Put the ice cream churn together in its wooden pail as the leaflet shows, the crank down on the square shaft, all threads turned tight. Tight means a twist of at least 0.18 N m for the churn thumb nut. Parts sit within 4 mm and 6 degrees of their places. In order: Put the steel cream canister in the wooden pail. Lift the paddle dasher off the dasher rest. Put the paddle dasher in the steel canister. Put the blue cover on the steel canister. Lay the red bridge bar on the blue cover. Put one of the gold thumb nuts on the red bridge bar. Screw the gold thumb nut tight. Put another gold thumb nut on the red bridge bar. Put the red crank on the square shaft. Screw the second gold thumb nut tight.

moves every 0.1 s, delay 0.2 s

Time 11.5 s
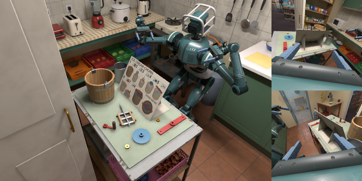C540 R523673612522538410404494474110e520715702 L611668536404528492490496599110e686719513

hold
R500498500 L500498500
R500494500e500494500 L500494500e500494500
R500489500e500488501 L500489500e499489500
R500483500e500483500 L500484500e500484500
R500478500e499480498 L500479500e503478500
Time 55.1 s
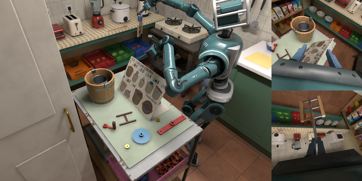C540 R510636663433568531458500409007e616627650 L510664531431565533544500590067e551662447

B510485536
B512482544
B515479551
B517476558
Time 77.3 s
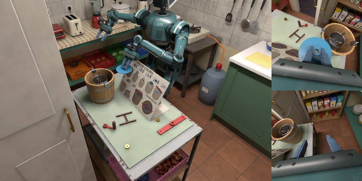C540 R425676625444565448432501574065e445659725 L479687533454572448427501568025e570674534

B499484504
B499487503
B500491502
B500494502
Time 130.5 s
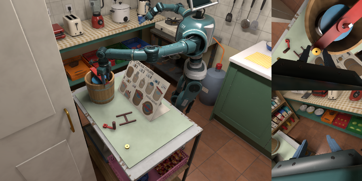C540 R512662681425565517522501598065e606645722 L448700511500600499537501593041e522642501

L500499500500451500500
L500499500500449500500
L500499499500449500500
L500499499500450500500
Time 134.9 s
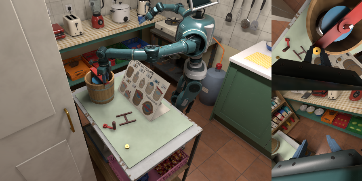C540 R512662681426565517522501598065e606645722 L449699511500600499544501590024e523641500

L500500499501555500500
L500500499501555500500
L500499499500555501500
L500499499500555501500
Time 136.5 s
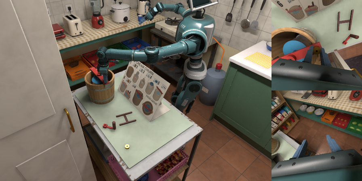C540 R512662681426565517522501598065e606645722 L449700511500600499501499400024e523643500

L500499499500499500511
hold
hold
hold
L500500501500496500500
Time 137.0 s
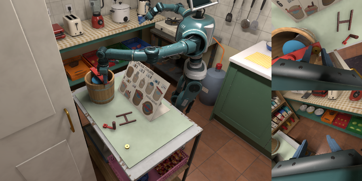C540 R512662680425565517522501598065e606645722 L449699510500600499501499400035e523643500

L500500501500477500500
Re499500500 L500500500500457500500e500496500
L500501500500447500500
L500500500500445500500
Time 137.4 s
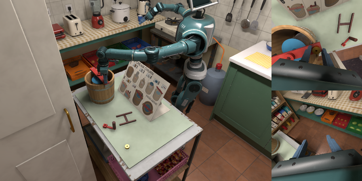C540 R512662681426565517522501598065e606645722 L449699510500600499525499403035e523642500

L500500500500445499500
L500500500500445499500
L500500501500446500500
L500500500500446500500
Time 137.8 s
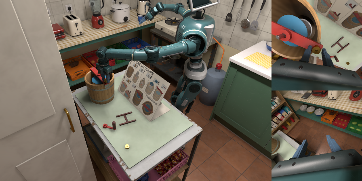C540 R512662681425565517522501598065e606645722 L449699510500600499583500444035e523642500

L500500499500445500500
L500500500500445500500
L500500500500445500500
L500500500500446499500
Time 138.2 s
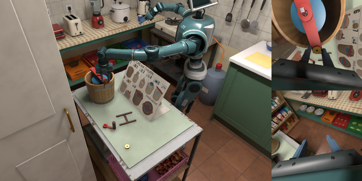C540 R512662681425565517522501598065e606645722 L449699510500600499597500523035e523642500

L500500500500446499500
L500500501500445500500
L500500500499445500500
L500499500500445499500
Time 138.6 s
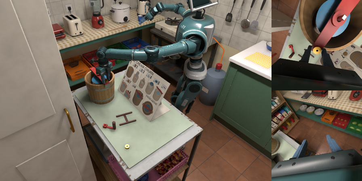C540 R512662681426565517522501598065e606645722 L449699510500600500548500588035e523642500

L500500500500445499500e501497501
L500500500499446500500
L500500500499446500500
L500500500500445500500
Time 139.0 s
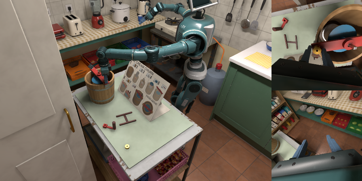C540 R512662681425565517522501598065e606645722 L449699510500600500458500591035e523641500

L500500500500445499500
L500500500500445499500
L500500500500445500500
L500500500500446500500
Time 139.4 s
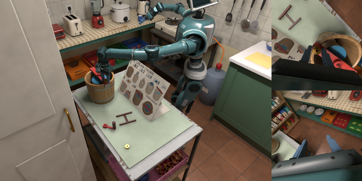C540 R512662681426565517522501598065e606645722 L449699510500600499405500530035e523641500

L500500499500446499500
L500500500500445499500
L500500500499445500500e500497500
L500500500499449500500
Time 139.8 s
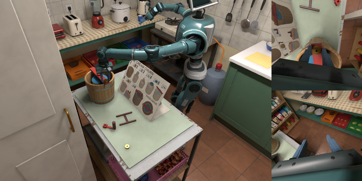C540 R512662681425565517522501598065e606645722 L449699510500600500409500459035e523641500

L500499500500468500500
hold
hold
L500500500500500500465
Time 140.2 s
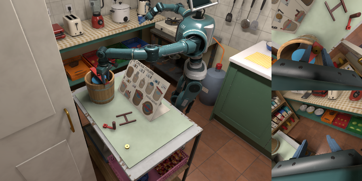C540 R512662681426565517522501598065e606645722 L448699510499600499457499410035e523640500

hold
hold
hold
L500500499500504500500
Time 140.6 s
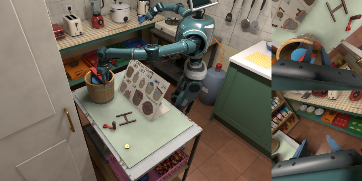C540 R512662681425565517522501598065e606645722 L449699511499600499457499410026e523640500

L500500499500523500500
L500501499500544500500
L500501499500553500500
L500501499500554500500
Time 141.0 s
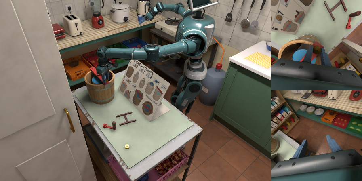C540 R512662681426565517522501598065e606645722 L449699511500600499436499423026e523641500

L500501499501554500500
L500500499501555500500
L500500499500555501500
L500500499500555501500
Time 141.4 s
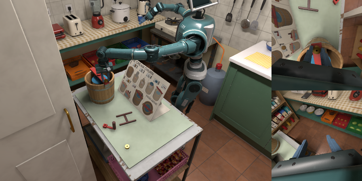C540 R512662681425565517522501598065e606645722 L449699511500600500400500494026e523641500

L500500499500555501500
L500500499500555501500e499497500
L500500499500554501500
L500500499500554501500
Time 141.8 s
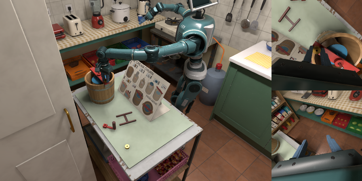C540 R512662681426565517522501598065e606645722 L449699511500600499422500563026e523642500

L500500499501555500500
L500500499501555500500
L500500499501555501500
L500500499501555501500
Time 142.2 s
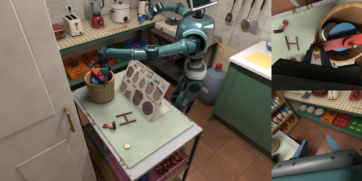C540 R512662681426565517522501598065e606645722 L449699511500600499504501600026e522641500

L500500499500554501500
L500500499500554500500
L500500499500555500500
L500500499500555500500
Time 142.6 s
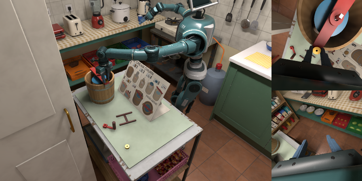C540 R512662681426565517522501598065e606645722 L449699511499600499569501572026e523642500

L500500499500555500500
L500500499501555501500
L500500499501555500500
L500500499500554500500
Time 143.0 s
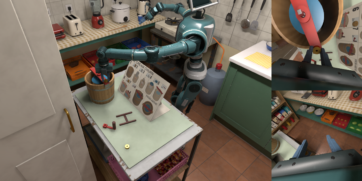C540 R512662681426565517522501598065e606645722 L449699511500600499600500497026e523642500

L500500499500554501500
L500500499500555501500
L500500499500555501500
Re500499500 L500500499500551501500e500497500
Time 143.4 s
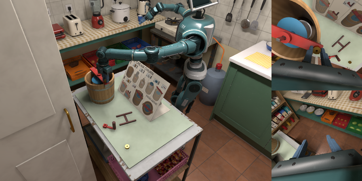C540 R512662681426565517522501598065e606645722 L449699511500600499557500418026e523643500

L500500499500532500500
hold
hold
hold
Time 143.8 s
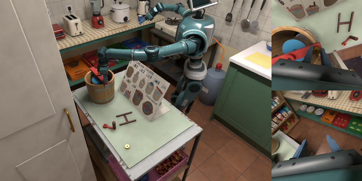C540 R512662681426565517522501598065e606645722 L449699511500600499502499400026e523642500

L500500499500500500510
hold
hold
hold
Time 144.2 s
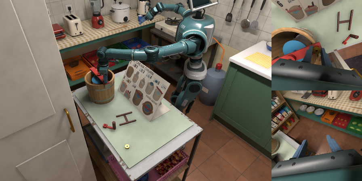C540 R512662681426565517522501598065e606645722 L449699510500600499501499400036e523642500

L500500501500487500500
L500500501500465500500
L500500500500450500500
L500500500500446500500
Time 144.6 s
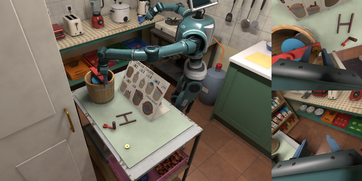C540 R512662681426565517522501598065e606645722 L449699510500600499525499403036e523642500

L500500500500446500500
L500500500500446500500
L500500500500445500500
L500500500500445499500
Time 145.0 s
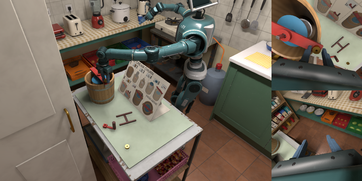C540 R512662681426565517522501598065e606645722 L449699510500600499583500444036e523642500

L500500500500446499500
L500500501500446500500
L500500500500445500500
L500500499500445500500
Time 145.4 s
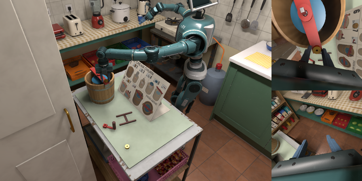C540 R512662681426565517522501598065e606645722 L449699511500600499594500533036e523642500

L500501500500445500500e500495500
L500501500500445499500
L500499501500446499500
L500500500499446500500
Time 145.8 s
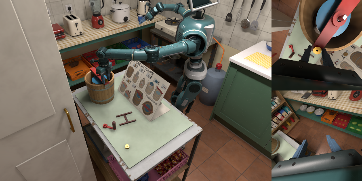C540 R512662681425565517522501598065e606644722 L449700510499600500548501588036e523641500

L500500500499445500500
L500500500500445500500
L500500500500445500500
L500500500500445499500
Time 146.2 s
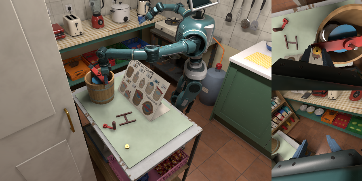C540 R512662681426565517522501598065e606644722 L449700510499600499458500591036e523641500

L500500500500446499500
L500500500500446500500
L500500500500445500500
L500500500500445499500
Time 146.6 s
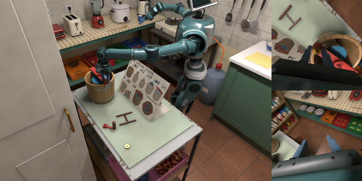C540 R512662681426565517522501598065e606644722 L449700510500600499405500531036e523641500

L500500500500445499500
L500500500499445500500
L500500500499446500500
L500500500500446499500
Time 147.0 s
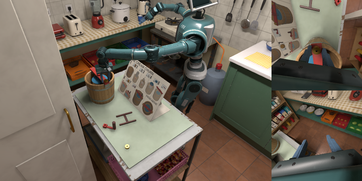C540 R512662681426565517522501598065e606644722 L449700510499600499414499450036e523641500

L500500500501458499500
L500501500500479500500
hold
hold
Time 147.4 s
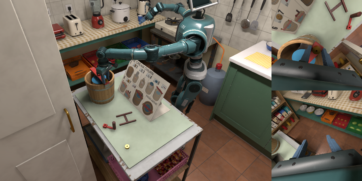C540 R512662681426565517522501598065e606644722 L448700510500600500456499410036e522641500

L500500500500501500464
hold
hold
hold
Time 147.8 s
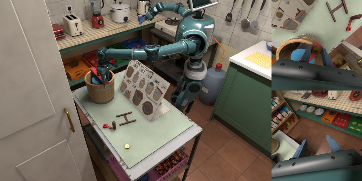C540 R512662681426565517522501598065e606644722 L449700511500600500456499410026e523641500

hold
hold
L500499499500512500500
L500499499500534500500
L500499499500549500500
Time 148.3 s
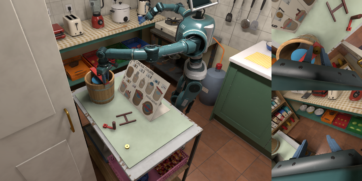C540 R512662681426565517522501598065e606644722 L449700511500600499454499411025e523641500

L500499499500555501500
L500499500501555501500
L500500500501555500500
L500500500500555501500
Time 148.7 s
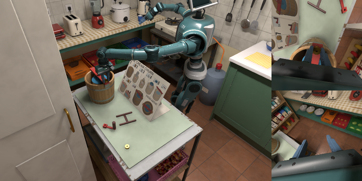C540 R512662681426565517522501598065e606644722 L449700510500600499406500465024e523641500

L500499500500555501500e499497500
L500499500500555500500
L500499500501555500500
L500499500501554501500
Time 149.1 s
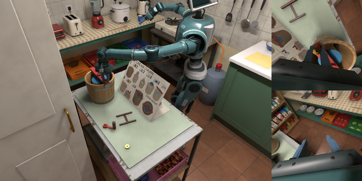C540 R512662681426565517522501598065e606644722 L449700510500600499411500546024e522641500

L501499499501554501500
L501499499501555501500
L501499499500555501500
L501499499500554500500
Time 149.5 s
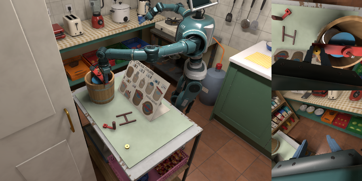C540 R512662681426565517522501598065e606644722 L448700511500600499473501596024e523642500

L501499499500555500500
L501499499501555500500
L501500499501554500500
L501499499500555500500
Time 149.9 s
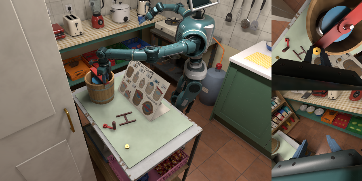C540 R512662681426565517522501598065e606644722 L448700511500600499554501584024e523642500

L500499498500555500500
L500499498500555500500
L500499498500554501500
L500499498501554501500
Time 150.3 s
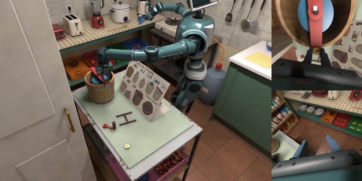C540 R512662681426565517522501598065e606644722 L449700511500600499596500527024e523643500

L500500498501555501500e501497500
L500500498500555501500
L500499498500554501500
L499499499500554501500
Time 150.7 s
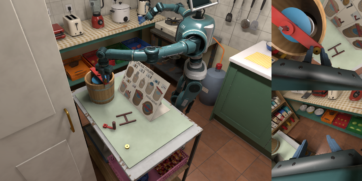C540 R512662681426565517522501598065e606645722 L449700511500600500585500447024e523642500

L499499499500555501500
L499499499500543501500
L499499499500520501500
hold
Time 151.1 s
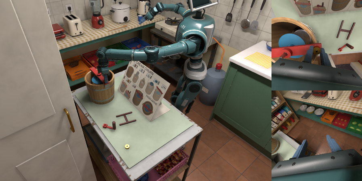C540 R512662681426565517522501598065e606645722 L449700511500600499518499402024e522642500

hold
L499499499501500501511
hold
hold
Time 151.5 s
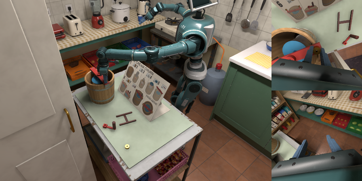C540 R512662681426565517522501598065e606645722 L449700511500600499500499400025e523643500

hold
L500500500500496500500
L500500500499477500500
L500500500499456499500
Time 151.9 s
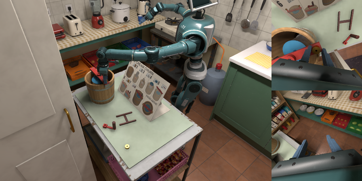C540 R512662681425565517522501598065e606645722 L449700510499600500500500400035e523643500

L500500500500447499500
L500501501500445500500
L500501500500445500500
L500500500500445500500
